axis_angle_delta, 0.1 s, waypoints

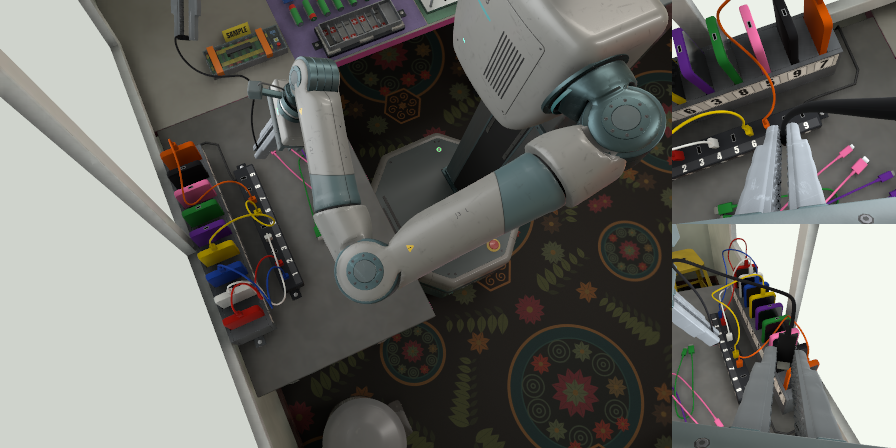R 600 -305 389, 41 71 -57, 86 -51 -1, 16. L 555 -104 221, 47 -10 -88, -22 -98 0, 7. Base. Camera 609 388 1226, -12 -27 -96, -91 42 0

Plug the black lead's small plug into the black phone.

right position: 2.6 -3.8 -0.4; rotation: -0.14 -0.13 0.98 2.9; gripper: 0.0
left position: 2.9 -2.4 1.8; rotation: 0.01 -0.02 1.00 4.1; gripper: 0.1
base: 0.0 0.1 0.0
